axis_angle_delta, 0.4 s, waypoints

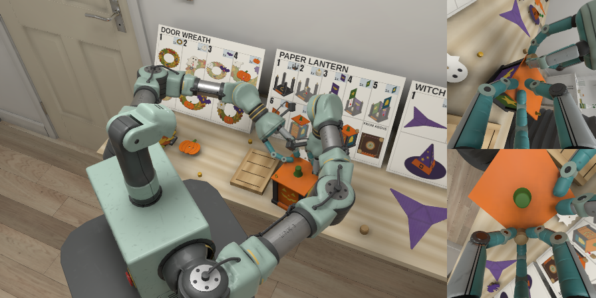R 546 106 139, 0 0 -100, 76 65 0, 18, tips 0 -18 145, 14 8 145, -15 9 145. L 507 186 142, 25 -82 -52, 15 -50 85, 13, tips 0 15 147, 12 -8 146, -13 -7 147. Base. Camera -61 -661 1312, 25 62 -74, 89 -46 -8

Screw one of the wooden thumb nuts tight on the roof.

right position: 0.0 0.0 0.4; rotation: -0.01 0.01 1.00 6.8; gripper: 2.3; thumb: 0.0 -0.4 0.0; index: 0.3 0.1 0.0; middle: -0.2 0.2 0.0
left position: -0.1 0.0 -0.6; rotation: 0.67 0.72 -0.18 0.5; gripper: 2.2; thumb: 0.0 0.0 0.0; index: 0.1 -0.9 0.1; middle: -0.1 -0.9 0.2
base: 0.0 0.0 0.0
